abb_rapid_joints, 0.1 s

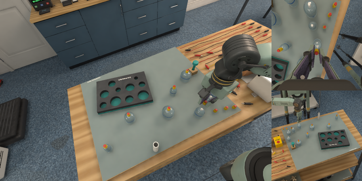R joints 82 107 -54 135 -53 101 -47, 489 -39 137, 0 0 -100, -95 -31 0, 13. Torso joints 571. Base. Camera 296 251 624, 57 -5 -82, -25 -96 -11
MoveAbsJ [82.5,106.5,-54.3,135.1,-52.8,101.2,-46.5], vmax, fine, tool0;
g_MoveTo 12.5;
Set_torso [571.2];
Set_base [0.0,0.0,0.0];

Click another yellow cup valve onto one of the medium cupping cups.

MoveAbsJ [82.8,105.5,-55.6,136.9,-53.8,100.2,-45.8], vmax, fine, tool0;
g_MoveTo 0.0;
Set_base [-0.2,-0.3,0.0];
